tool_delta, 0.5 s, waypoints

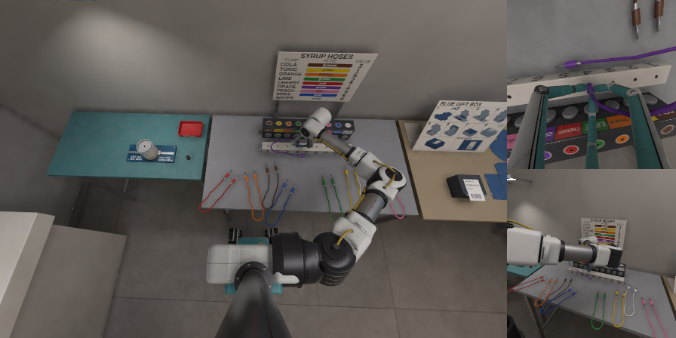R 247 1075 583, -14 99 10, -79 -17 59, 14, tips 0 -16 197, 10 7 199, -9 7 198. Base. Head 0 68. Camera 1144, 0 93 37, 100 0 0

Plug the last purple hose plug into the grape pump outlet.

R506483390507472495537t500484502i517509501m481508501 B500500500
